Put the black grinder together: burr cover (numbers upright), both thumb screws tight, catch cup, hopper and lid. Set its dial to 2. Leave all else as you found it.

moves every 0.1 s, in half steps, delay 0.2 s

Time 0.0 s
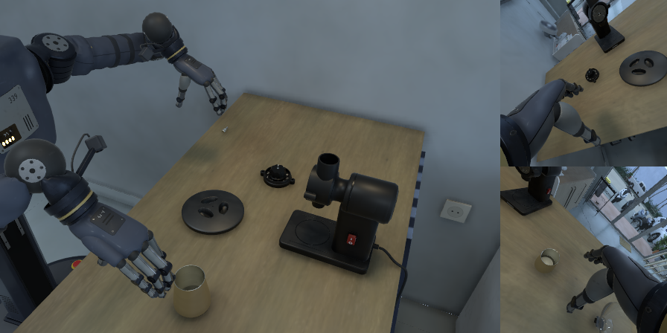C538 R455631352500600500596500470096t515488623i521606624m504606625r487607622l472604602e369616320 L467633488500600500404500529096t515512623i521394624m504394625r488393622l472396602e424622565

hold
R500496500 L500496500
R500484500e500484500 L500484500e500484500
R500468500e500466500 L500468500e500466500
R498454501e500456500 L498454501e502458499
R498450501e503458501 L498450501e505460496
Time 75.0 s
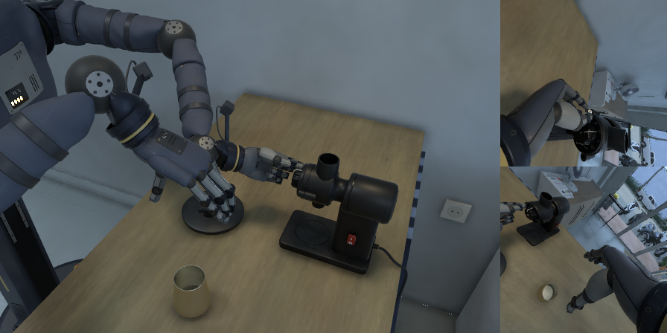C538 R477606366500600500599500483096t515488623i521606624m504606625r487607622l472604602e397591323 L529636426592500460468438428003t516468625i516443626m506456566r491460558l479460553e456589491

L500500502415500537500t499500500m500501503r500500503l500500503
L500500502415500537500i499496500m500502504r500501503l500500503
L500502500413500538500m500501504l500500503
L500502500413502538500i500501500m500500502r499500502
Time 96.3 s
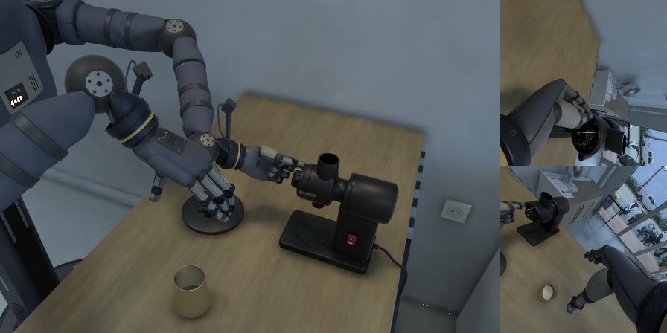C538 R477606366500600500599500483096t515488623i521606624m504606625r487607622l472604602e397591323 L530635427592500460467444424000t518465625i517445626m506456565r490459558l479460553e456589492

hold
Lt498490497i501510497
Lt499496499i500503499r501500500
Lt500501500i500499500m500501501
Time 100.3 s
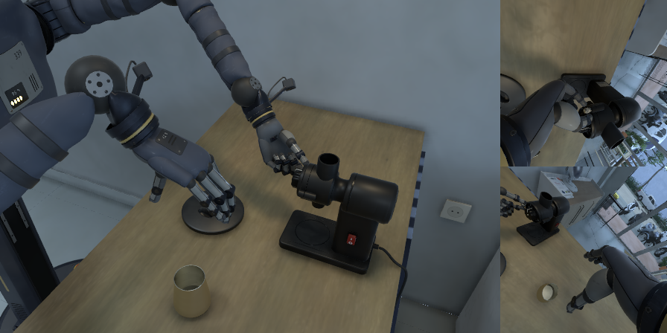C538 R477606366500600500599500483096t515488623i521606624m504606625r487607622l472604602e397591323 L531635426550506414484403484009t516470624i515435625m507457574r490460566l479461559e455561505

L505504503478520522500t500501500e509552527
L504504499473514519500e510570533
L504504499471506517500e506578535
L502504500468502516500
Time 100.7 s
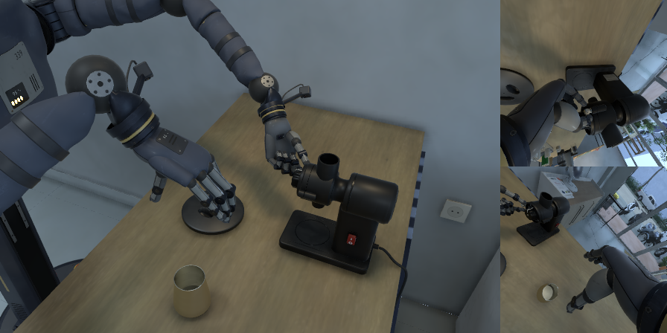C538 R478606366500600500599500483096t515488623i521606624m504606625r487607622l472604602e397591323 L531636426536499407500400501010t515471624i515435625m507457574r490460566l479461559e456569509

L502504500466500514500
L502502500475500508500
L502500500489500504500
Li500501500
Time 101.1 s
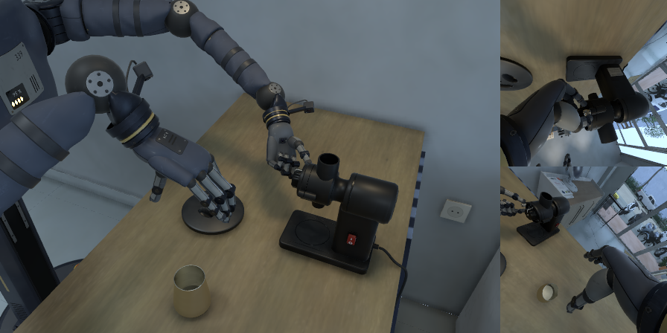C538 R478606366500600500599500483096t515488623i521606624m504606625r487607622l472604602e397592323 L532637426536482409512404524010t515471625i515435625m507457574r490460566l479461559e457584515

hold
Lt500498500i500502500
Lt500495500i500505500
Lt500495500
Lt500497500i501506500
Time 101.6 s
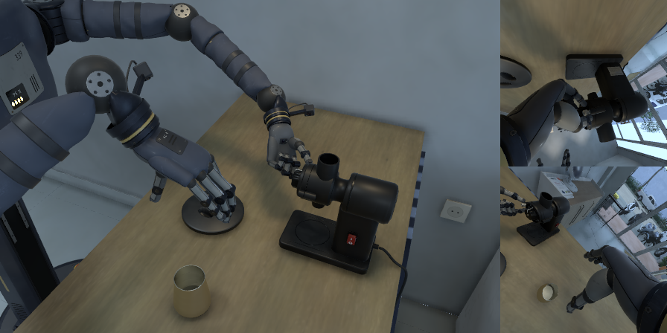C538 R478606366500600500599500483096t515488623i521606624m504606625r487607622l472604602e397592323 L532637426537480409513404526010t515471624i515435626m507457574r490460566l479461559e457587516

Lt500500499i501508499
Li501509499
Li501509499
Li501509499
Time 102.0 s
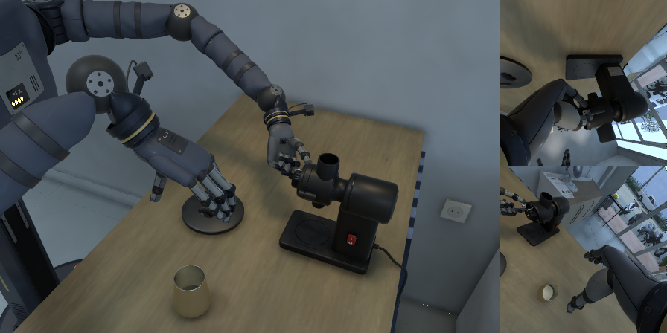C538 R478606366500600500599500483096t515488623i521606624m504606625r487607622l472604602e397592323 L532637427537480409512404526007t515469625i515438627m507457574r490460566l479461559e457587516

Li501509499
Lt501489497i502515494m500500499r500500499
Lt503477492i505526488m500500497r500500497l500500498
Lt504466485i507534479l501500497
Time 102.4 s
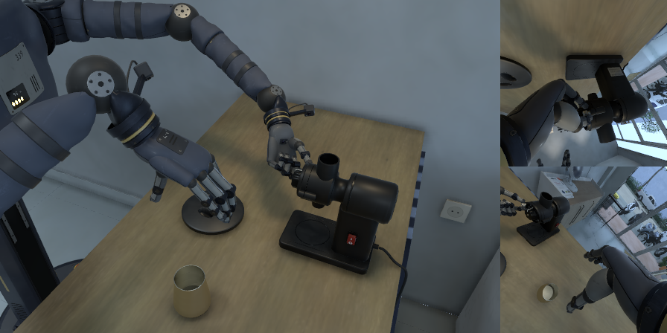C538 R478606366500600500599500483096t515488623i521606624m504606625r487607622l472604602e397592323 L532637427537480409513404526006t515470624i516442627m507457574r490460566l479461559e457587516

Lt503470487i506528483m500500497r500500497
Lt503469486i506530482m500500497r500500497l501499497
Lt504468485i506529482m500500497r500500497
Lm500500497r500500497l500500498
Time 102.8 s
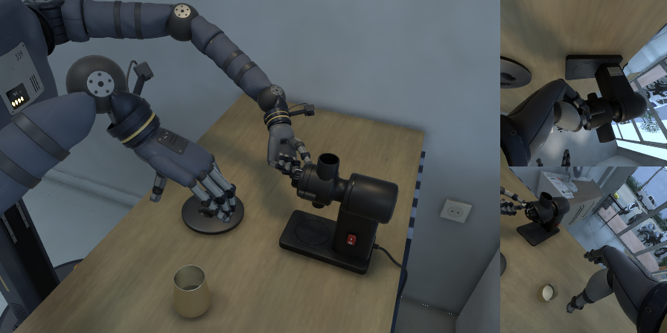C538 R478606366500600500599500483096t515488623i521606624m504606625r487607622l472604602e397592323 L533637427537480409513404526000t515466623i517449624m507457571r490460563l479461557e457587516

Lm500500497r500500497l500500498
hold
L495496495507500495500m500500497r500499498l500499498
L495494493517502491500
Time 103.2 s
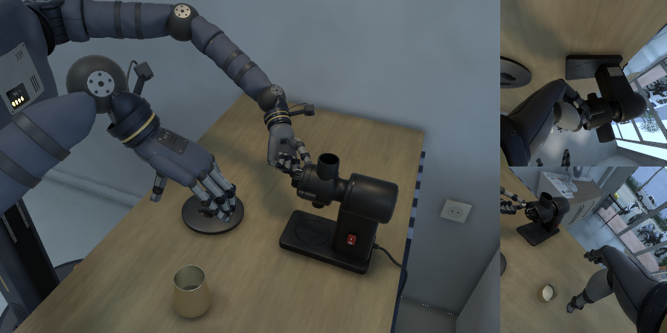C538 R478606366500600500599500483096t515488623i521606624m504606625r487607622l472604602e397592323 L533637427537480409513404526000t515465623i517450624m507457567r490460559l479461554e457587516

L495492493523502490500t502475487m500499498r499499498l500499499
L495494493527500489500m500499498r499499499l500499499
L495494493526500487500t499498501i499500500m500500510r500501508l500501508
L494494491524502488500t500484495i502513494m500501508r500501507l500501506e501464482
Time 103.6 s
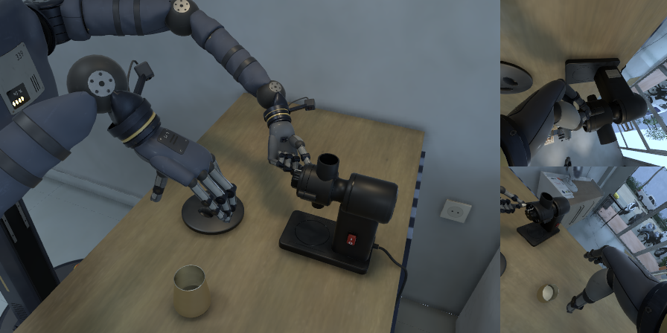C538 R478606366500600500599500483096t515488623i521606624m504606625r487607622l472604602e397592323 L533637427536487407508402516000t517460622i517451623m507456564r490459557l479460552e457582515

L494496491525502490500t502473487i505524485m500500503r500500502l500500502e499466482
L496498491527502489500t502472486i505527484m500500497e496462476
L496500491527500489500t502472485i504527483e497464472
L494500489527500489500t498497500i499501500m499500505r500500504l501501504e495462470
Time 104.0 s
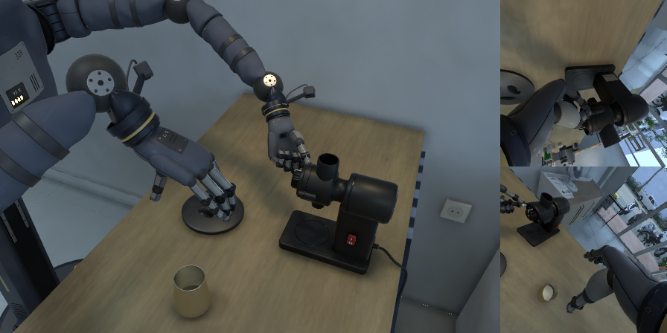C538 R478605366500600500599500483096t515488623i521606624m504606625r487607622l472604602e397591323 L533636427535501407499400498000t518459623i519450624m507457571r490460563l478460557e457573512

L494502489527502489500t500484494i502514493m500500503r500500503l501501502e493462463
L494502489527502489500t498496499i500502499m500499504r500500504l500501503e494464456
L496502489527500491500m500500501r500500501e492466455
L496504489527500491500t498495499i499503499m500500499r500500499l500500499e491472461
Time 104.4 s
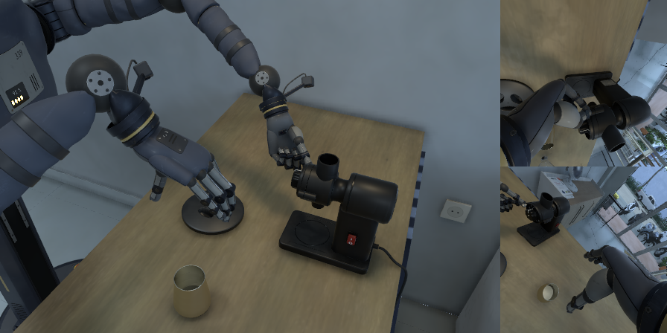C538 R478606366500600500599500483096t515488623i521606624m504606625r487607622l472604602e397591323 L533635428536515408490403480000t518460623i518449624m506457572r490460564l479461558e456565507

L496506489519502493500t498494498i500505498e495486472
Lt498495499i501504499m500500498r500500498e497496484
hold
L496508491502500502500t498494498i501506498m500500499
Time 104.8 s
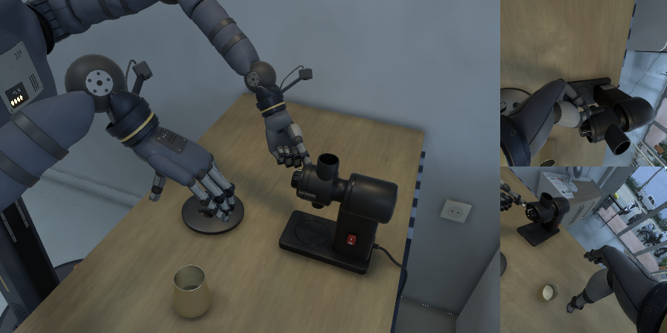C538 R477606366500600500599500483096t515488623i521606624m504606625r487607622l472604602e397591323 L532635427538528412483408464000t518460623i517448625m506457572r490460564l478461558e454559501

Lt498493497i501507497r500499499l500499499
Lt498492497i501508497m500500499
Lt498495498i500505498
Lt497502500i499496500m500500502r500500502l501500501
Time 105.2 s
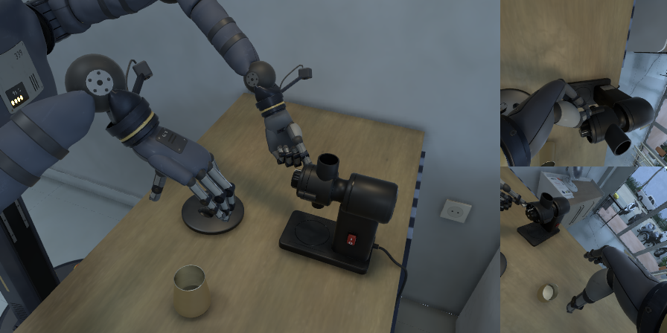C538 R477606366500600500599500483096t515488623i521606624m504606625r487607622l472604602e397591323 L532635427538528412483409463000t518460623i517449625m506457570r490459563l478461557e454558500

Lt497509501i498489501m500500504r500501503l501501503
Lt497511501i498488501r500501503
Lt496512502i499490501l500500502
L499506494t495509501i499496500r500500501l500500501
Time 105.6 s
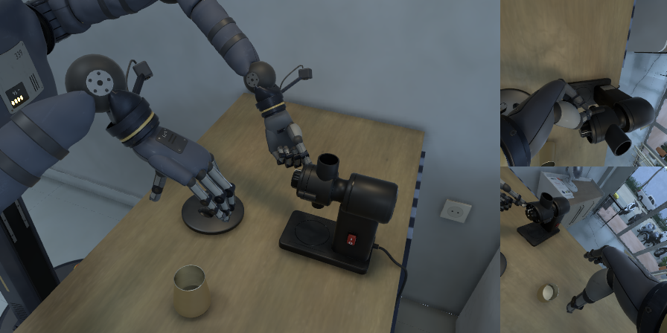C538 R477606366500600500599500483096t515488623i521606624m504606625r487607622l472604602e397591323 L532635427538528412483409463000t519463623i516442625m506457573r490459564l479461558e454558500

Lt495508501
Lt495508501
Lt495507501
Lt495507501
